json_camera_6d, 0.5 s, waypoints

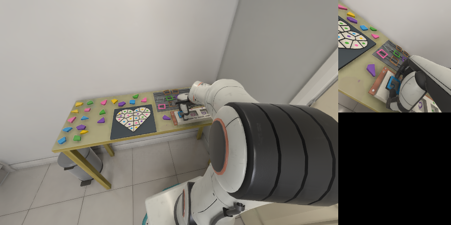R 83 12 805, -1 72 70, -21 -68 70, 24, tips 24 35 155, 23 98 157, 9 62 97, -14 58 87, -30 57 78. Base. Camera 603, 0 -72 -69
{"arm": {"position": [0.083, 0.012, 0.805], "rotation": [-0.977, 0.145, -0.156, -0.212, -0.683, 0.698], "gripper": 0.024, "thumb": [0.024, 0.035, 0.155], "index": [0.023, 0.098, 0.157], "middle": [0.009, 0.062, 0.097], "ring": [-0.014, 0.058, 0.087], "little": [-0.030, 0.057, 0.078]}, "base": [0.000, 0.000, 0.000]}

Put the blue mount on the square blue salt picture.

{"arm": {"position": [0.083, 0.017, 0.811], "rotation": [-0.975, 0.152, -0.164, -0.224, -0.681, 0.697], "gripper": 0.009, "thumb": [0.024, 0.038, 0.154], "index": [0.024, 0.095, 0.156], "middle": [0.009, 0.062, 0.098], "ring": [-0.015, 0.058, 0.086], "little": [-0.030, 0.057, 0.078]}, "base": [0.000, 0.000, 0.000]}
